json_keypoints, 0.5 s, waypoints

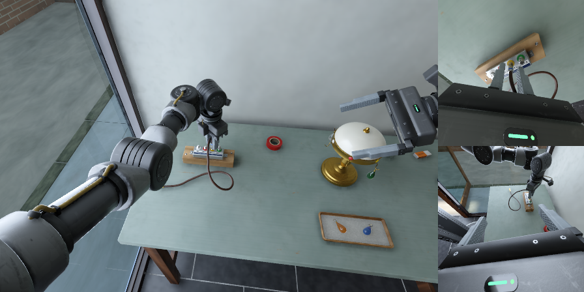R 507 -232 360, 5 87 -49, 98 6 19, 110. L 670 97 90, 0 0 -100, -68 -73 0, 25. Camera 127 9 709, 65 8 -76, 12 -99 0
{"right": {"points": [501.7, -336.2, 418.4, 443.5, -235.4, 347.1, 570.8, -228.0, 372.3]}, "left": {"points": [670.4, 96.5, 209.9, 654.7, 80.2, 89.9, 685.6, 113.3, 89.9]}}

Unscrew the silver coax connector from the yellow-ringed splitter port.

{"right": {"points": [502.0, -336.1, 418.3, 443.8, -235.3, 347.1, 571.2, -227.9, 372.2]}, "left": {"points": [670.1, 96.6, 195.5, 660.3, 87.1, 75.5, 679.1, 105.4, 75.4]}}
